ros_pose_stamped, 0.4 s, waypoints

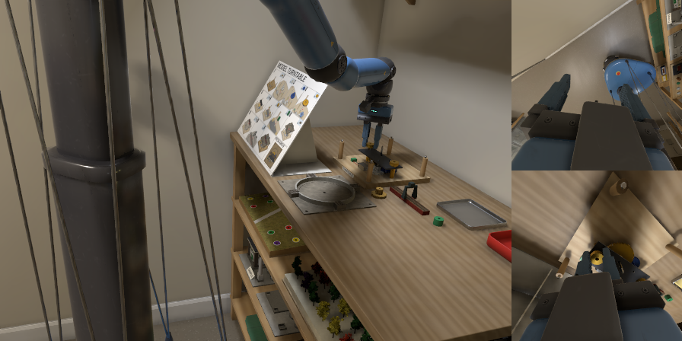R 632 -383 935, 0 0 -100, -5 -100 0, 24. L 338 416 974, 0 0 -100, 0 -100 0, 94. Base. Camera -678 -551 1367, 85 36 -39, 40 -92 4
right_pose: {position: {x: 0.6316, y: -0.3835, z: 0.9353}, orientation: {x: 1.000, y: -0.024, z: -0.001, w: 0.001}}
right_gripper: {position: 0.0236}
left_pose: {position: {x: 0.3378, y: 0.4162, z: 0.9742}, orientation: {x: -1.000, y: 0.000, z: 0.000, w: 0.001}}
left_gripper: {position: 0.0940}
base: {forward: 0.0000, left: 0.0000, turn_left: 0.000}

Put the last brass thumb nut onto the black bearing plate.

right_pose: {position: {x: 0.6312, y: -0.3836, z: 0.9298}, orientation: {x: 1.000, y: -0.031, z: 0.001, w: 0.000}}
right_gripper: {position: 0.0004}
left_pose: {position: {x: 0.3376, y: 0.4162, z: 0.9744}, orientation: {x: -1.000, y: 0.000, z: 0.000, w: 0.001}}
base: {forward: 0.0001, left: -0.0001, turn_left: 0.001}
